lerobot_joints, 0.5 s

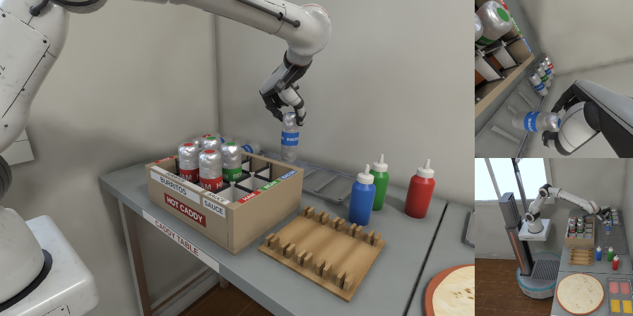R joints 22 30 75 30 76 -158, 774 -113 1083, 56 -6 -83, 11 99 0, 26, tips 22 34 176, 22 99 178, 9 64 89, -14 60 80, -31 59 73. Torso joints 502. Base. Camera 96 -541 1263, 67 64 -36, 69 -73 -1
{"j1.pos": 22.0, "j2.pos": 29.8, "j3.pos": 75.1, "j4.pos": 29.5, "j5.pos": 76.1, "j6.pos": -157.5, "grip.pos": 19, "thumb_x.pos": 21.7, "thumb_y.pos": 33.9, "thumb_z.pos": 176.2, "index_x.pos": 22.0, "index_y.pos": 99.2, "index_z.pos": 177.7, "middle_x.pos": 9.0, "middle_y.pos": 63.8, "middle_z.pos": 88.9, "ring_x.pos": -14.0, "ring_y.pos": 59.8, "ring_z.pos": 80.2, "little_x.pos": -31.1, "little_y.pos": 59.3, "little_z.pos": 72.6, "t1.pos": 501.9, "forward.pos": 0.0, "left.pos": 0.0, "turn_left.pos": 0.0}

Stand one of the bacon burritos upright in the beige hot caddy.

{"j1.pos": 22.3, "j2.pos": 4.2, "j3.pos": 103.6, "j4.pos": 37.9, "j5.pos": 57.0, "j6.pos": -146.4, "grip.pos": 8, "thumb_x.pos": 22.4, "thumb_y.pos": 47.2, "thumb_z.pos": 173.5, "index_x.pos": 23.7, "index_y.pos": 86.2, "index_z.pos": 175.1, "middle_x.pos": 9.1, "middle_y.pos": 63.9, "middle_z.pos": 88.8, "ring_x.pos": -15.0, "ring_y.pos": 61.6, "ring_z.pos": 79.2, "little_x.pos": -30.6, "little_y.pos": 59.3, "little_z.pos": 72.5, "t1.pos": 501.9, "forward.pos": -0.1, "left.pos": -0.1, "turn_left.pos": 0.0}
